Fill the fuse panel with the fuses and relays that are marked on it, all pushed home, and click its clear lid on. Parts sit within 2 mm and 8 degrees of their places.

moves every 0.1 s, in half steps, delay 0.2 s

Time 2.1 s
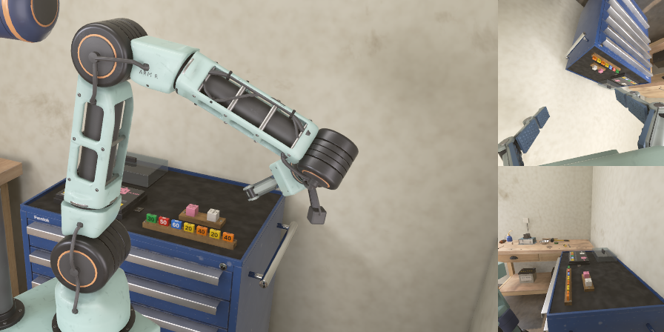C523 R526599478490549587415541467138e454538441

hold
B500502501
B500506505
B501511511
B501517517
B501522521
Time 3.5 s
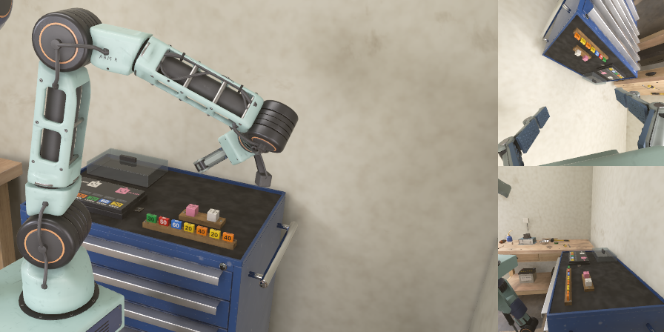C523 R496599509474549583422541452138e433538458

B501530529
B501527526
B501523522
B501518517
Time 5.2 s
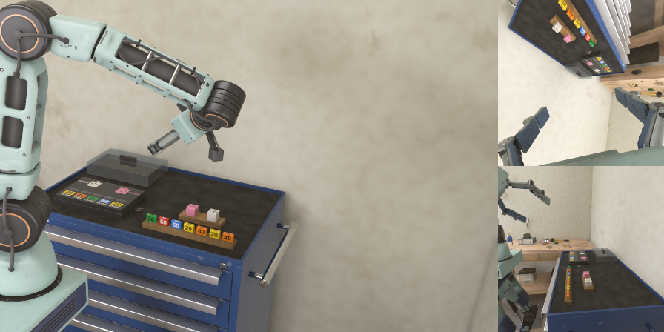C523 R468599529462550578433544440138e411538472

R505526510506476474500
R505530514506472468500
R505534516508468464500
R503536516511462461500
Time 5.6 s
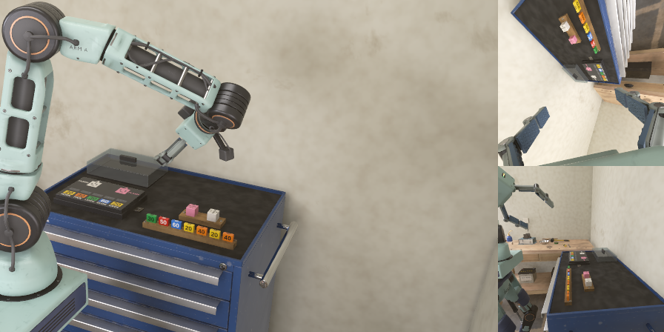C523 R469604532459554574452556433138e415538473

R507540519511458459500
R507544520511454457500
R506548522515450455500
R504548522517446455500e528510526
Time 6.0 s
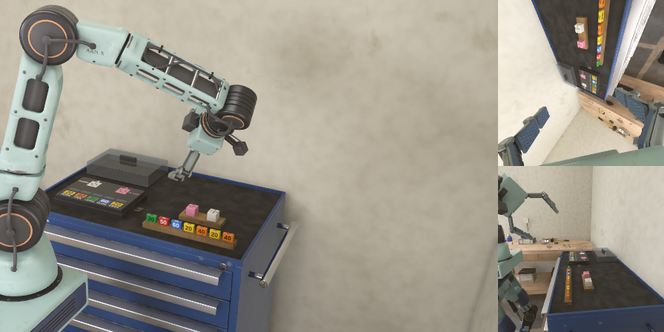C523 R470613535455561565493570429138e420540475

R504550522517442453500
R504552524519438453500
R504552524521434453500
R506552526521434455500e524512530
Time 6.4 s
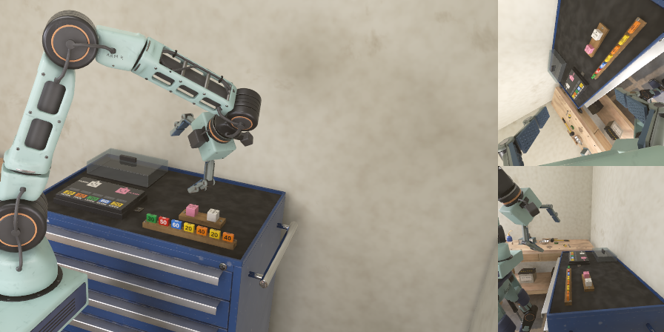C523 R471623540452569554545572447138e426542479

R504552528523432457500e524514534
R502550528523430461500e522514532
R502550526523430463500e520516531
R502548526522430465500e518514531
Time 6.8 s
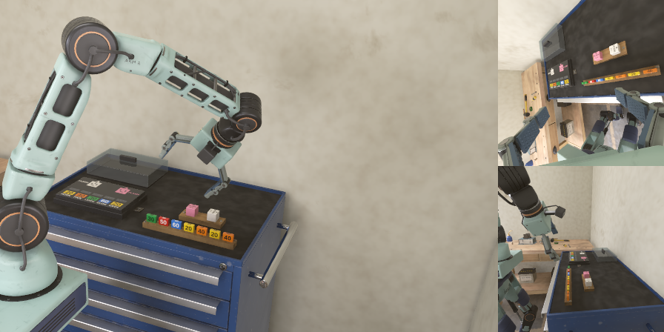C523 R473635546451577541582557492138e432545485

R502546526522432467500e516514529
R500542526520434469500e512514529
R500540524520440473500e510514527
R500538524518444477500e510514527
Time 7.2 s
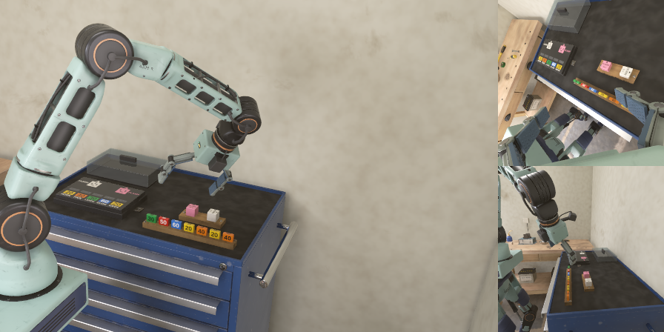C523 R473645552452583529583532545138e437548492

R501534522515446481500e508514525
R499530520515450483500e506512522
R499526518513458485500e505508520
R499522516511464489500e505508516
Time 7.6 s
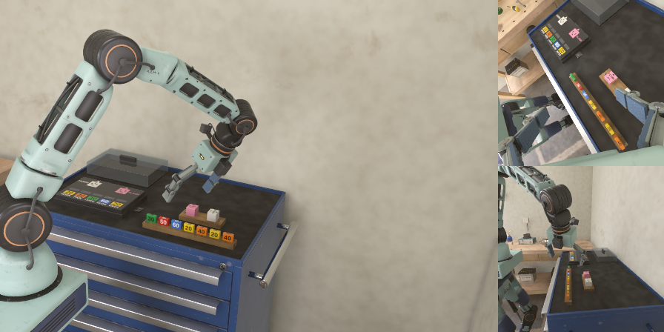C523 R473653557455587520559513580138e440552498

R499518514509470491500e503508514
R499514508507478492500
R500508506504486496500
R500504504502494498500
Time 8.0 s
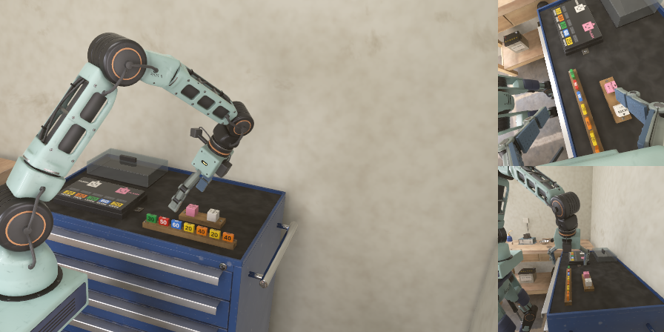C523 R473657560458589515537502593138e441554502

hold
hold
R502510496500500500460
R507522492500500500460
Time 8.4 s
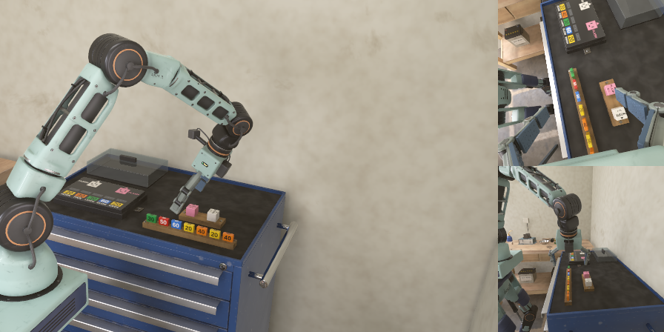C523 R473658561458590514533500594138e441554503

R509530493500500500460
R509532493500500500460
R511534491500498500460
R511532491500498500460
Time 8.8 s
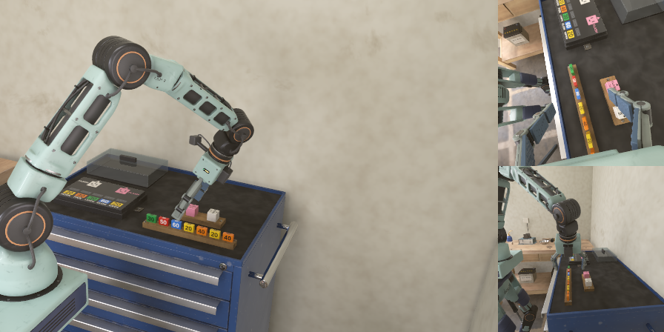C523 R474663559458590515533500595109e443555503

R511532491500500500460
R509532493500500500460
R509526493500500500465
R506520494500498498460
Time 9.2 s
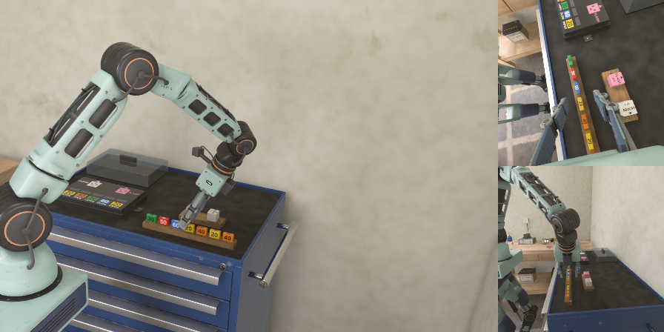C523 R477670557458590514532500595051e447558505

R502510498500500498470
R500504500
R500500500500500500500
hold
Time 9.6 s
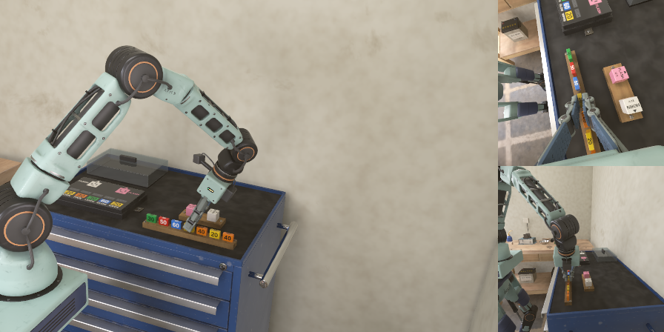C523 R477674556458590514532500595009e449560505

hold
R500496500
R500480500
R498458502
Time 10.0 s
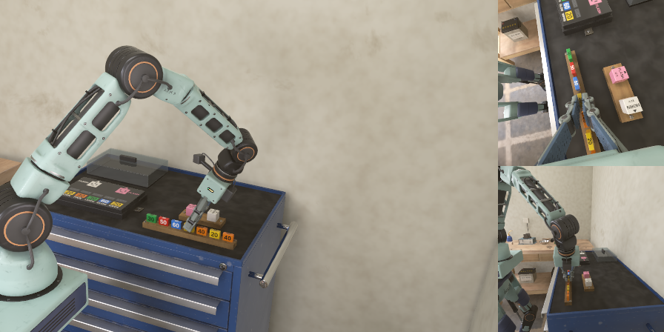C523 R477673556458590514531500595008e449560505

R487434507
R471424514
R444442524
R419470537
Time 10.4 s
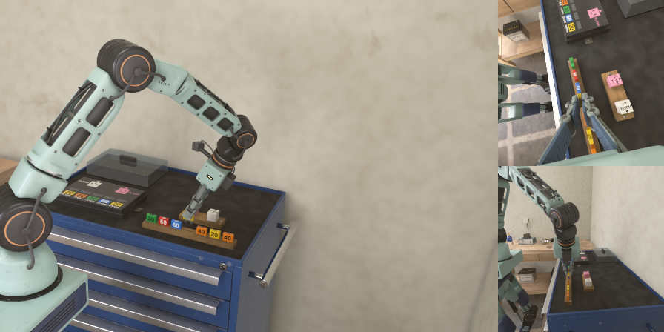C523 R476663557459590514532499595008e445557503

R403488546
R396496549
R392500551
R390500553500500502500
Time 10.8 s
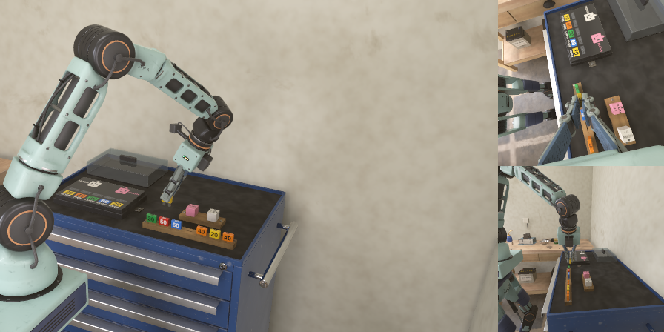C523 R458657566459590514531500595008e435550502

R390500551
R390500549e459492513
R390498551
R390498551
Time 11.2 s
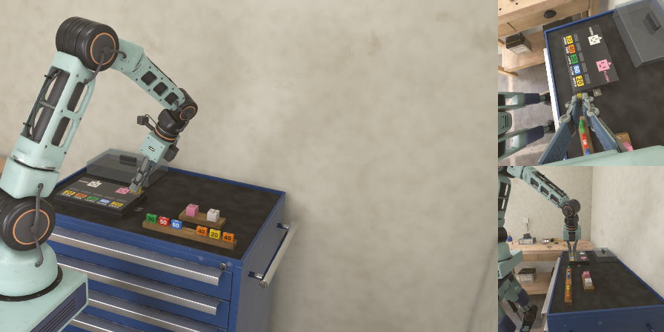C523 R435657577458590513531500595008e426548503

R394500551
R392500549
R390500551
R394502549
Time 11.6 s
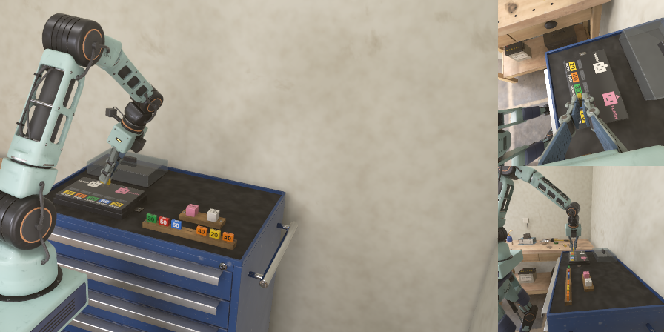C523 R411657588458590513531501595008e419547507

R411516540
R432530531
R463538518
R485536509
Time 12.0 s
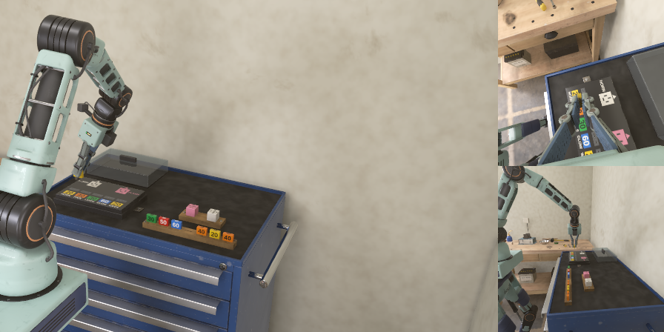C523 R390659598459590513531500595008e413549514

R498520502
R500506500
hold
hold
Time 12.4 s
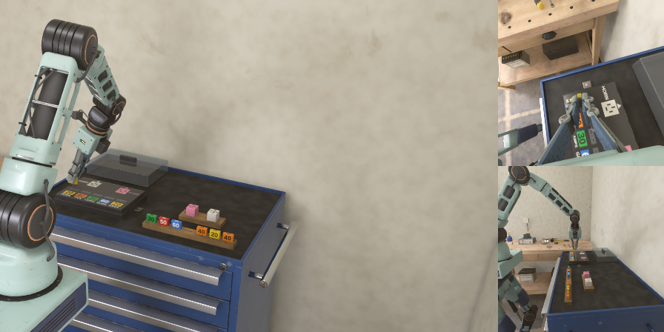C523 R387665600458590514531500595008e413552518

R502504500
R504508502
R504508502
R502506502
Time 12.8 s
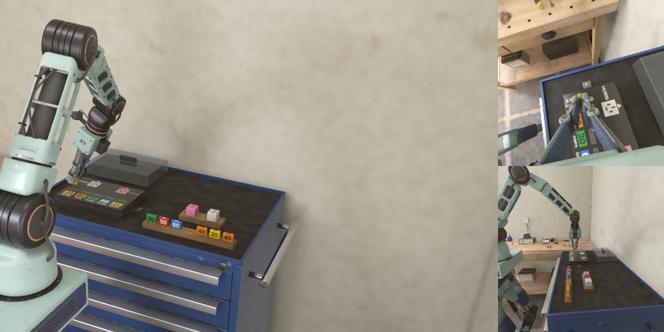C523 R387665600458590514531500595008e413552518

R500504500
R500504500
R500506500
R500510500
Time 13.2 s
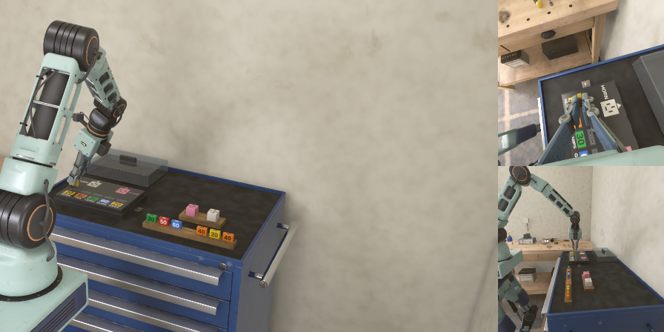C523 R387667600458590514531500595008e414553519

R500518500
R500528500
R498534500
R498534500
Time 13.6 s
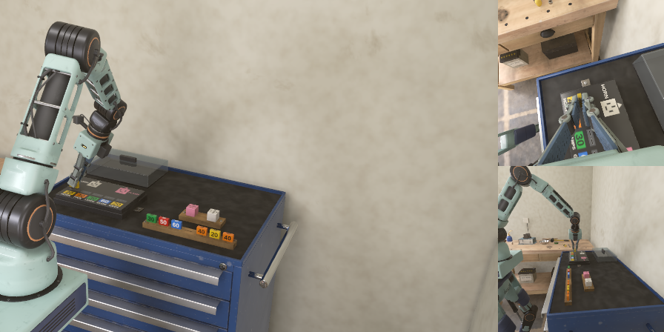C523 R387669600458590514531500595008e414553520

R498530500
R498526500
R498514502
R498502500
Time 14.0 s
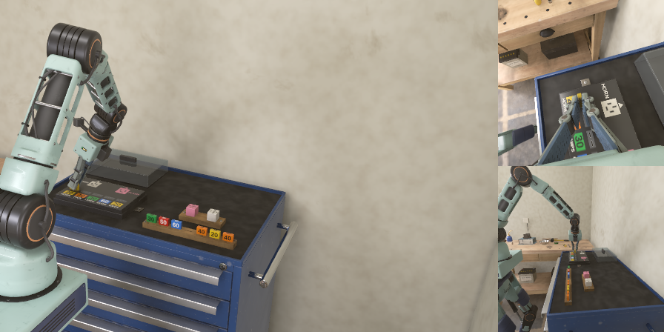C523 R387670600458590514531499595008e415554522

R498498500
hold
hold
R498500500500500500515
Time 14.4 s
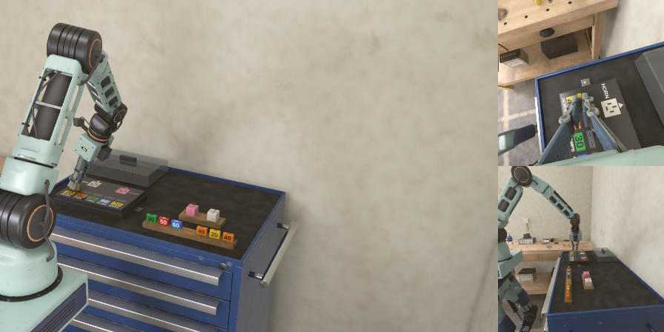C523 R387670600458590514531500595008e415554521

hold
hold
R502496502
R504480500
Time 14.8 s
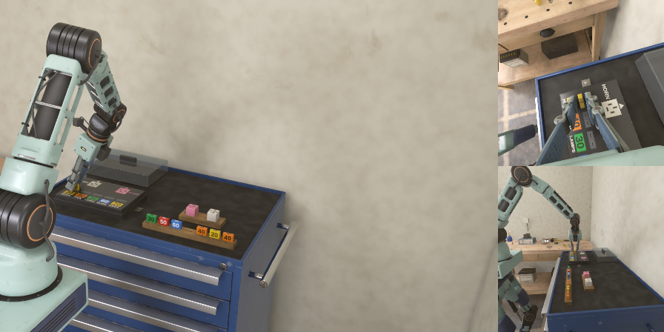C523 R387670600458590514531500595023e415554521

R508464497
R531458484
R560460472
R585474462e514482465
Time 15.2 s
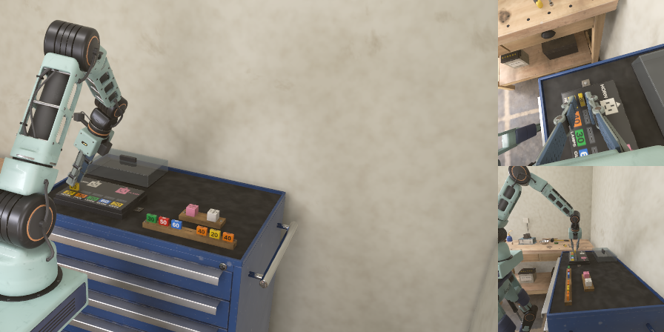C523 R388665600458590514531500595023e414553519

R599490455
R606500451
R610502451
R608500451
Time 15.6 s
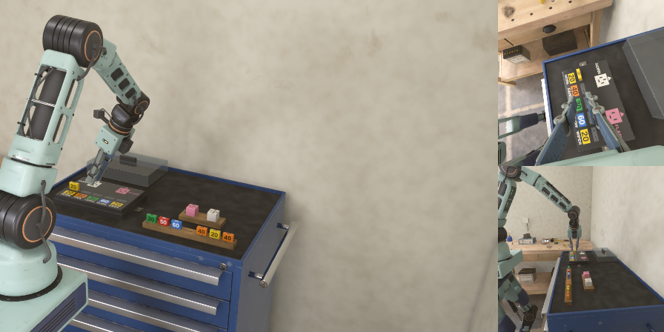C523 R407660591458590514531500595023e417549511

R606500451
R608500451
R608502451
R608502451
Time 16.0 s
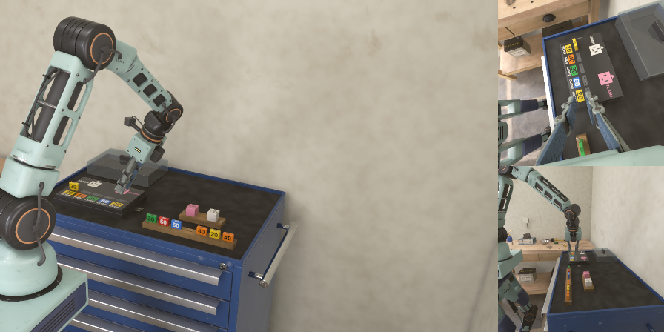C523 R430660580458589514531500595023e425548506

R608502451
R606500451
R606502451
R606502451
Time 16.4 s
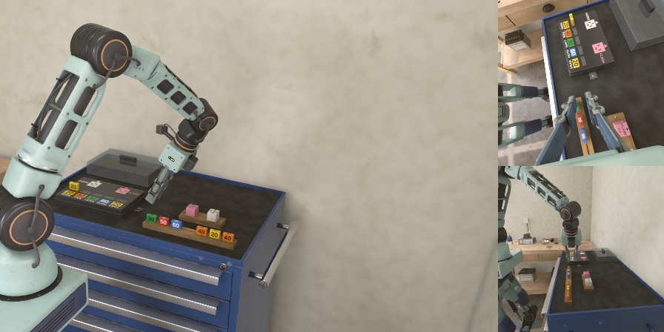C523 R454660569457589514531500595023e433550504

R604504451e544524499
R597512455e544528501
R585522462500502500500e546532501
R556528474
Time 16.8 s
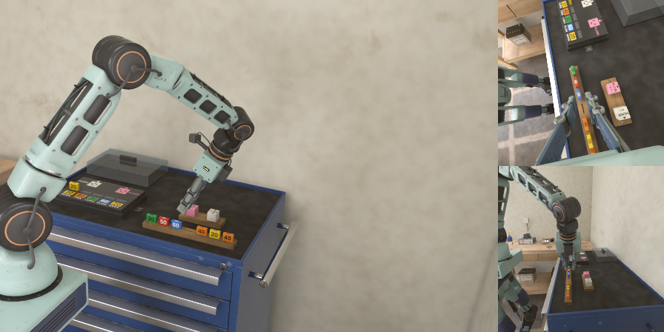C523 R476661558457589514531500595023e443555503

R527528488
R506518498
hold
hold
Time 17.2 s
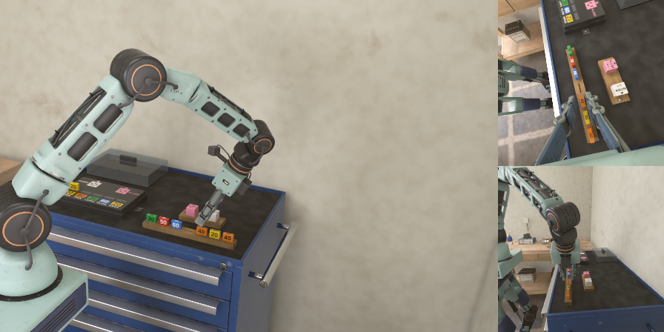C523 R486666553457589514532500595023e451561503

hold
R500508500
R500518500
R500526500
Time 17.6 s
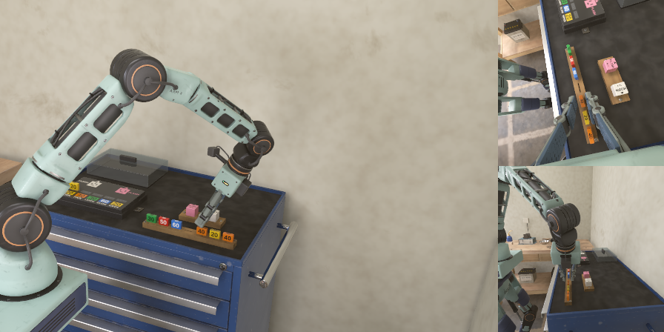C523 R486667553457589514532500595023e451561503

R500528500
R498522500
R498514500500500500477
hold
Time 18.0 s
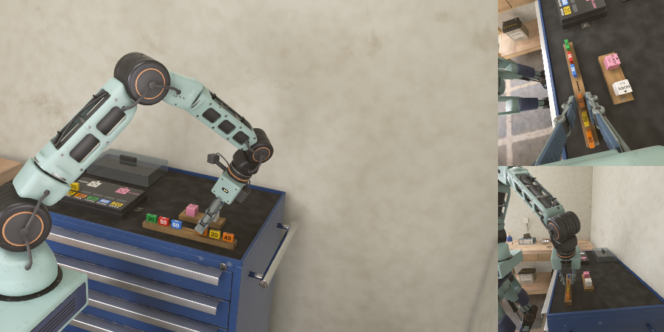C523 R486672553457589514532500595023e453563504

R500502500
hold
hold
hold
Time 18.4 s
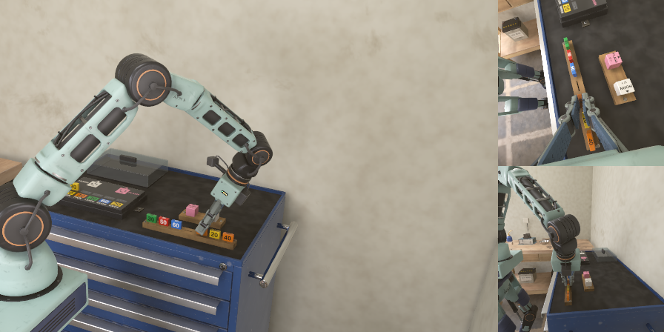C523 R486673553457589514532500595009e453563505

hold
hold
R500496500
R500480500
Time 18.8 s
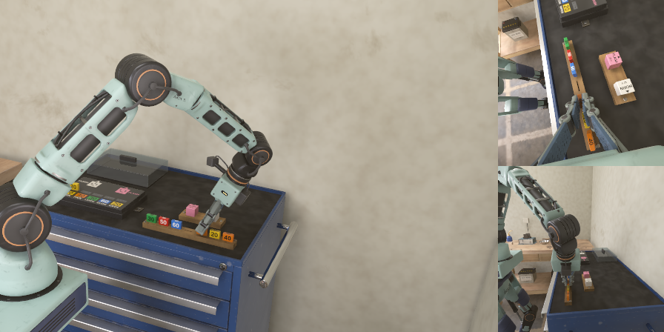C523 R486673553457589514532500595008e453563505

R498460502
R485438507
R467428516
R440442528
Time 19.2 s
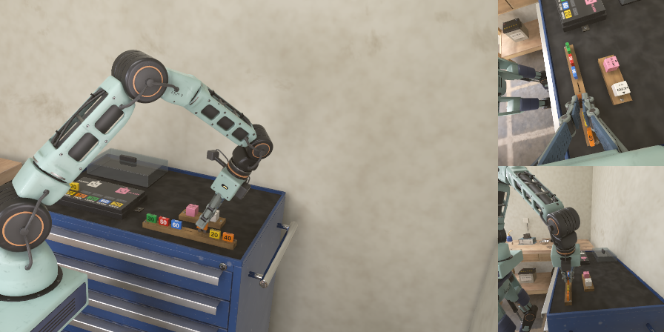C523 R486667553458589514532500595008e452562504

R417464538
R403484548
R396494551
R394500551
